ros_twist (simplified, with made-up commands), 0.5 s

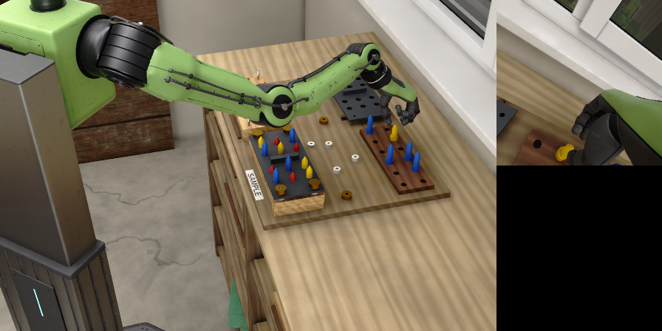R 630 -528 92, 0 0 -100, 57 -82 0, 23, tips 15 28 124, 23 66 125, 6 65 125, -10 40 66. Base. Camera -805 -963 1060, 68 42 -60, 50 -86 -4

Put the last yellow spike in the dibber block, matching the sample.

twist: {linear: {x: -0.002, y: 0.000, z: -0.058}, angular: {x: 0.00, y: 0.00, z: 0.05}}
gripper: {position: 0.022}
thumb: {thumb_x: 0.000, thumb_y: 0.000, thumb_z: 0.000}
index: {index_x: 0.000, index_y: 0.000, index_z: 0.000}
middle: {middle_x: 0.000, middle_y: 0.000, middle_z: 0.000}
ring: {ring_x: 0.000, ring_y: 0.000, ring_z: 0.000}
cmd_vel: {linear: {x: 0.000, y: 0.000}, angular: {z: 0.000}}
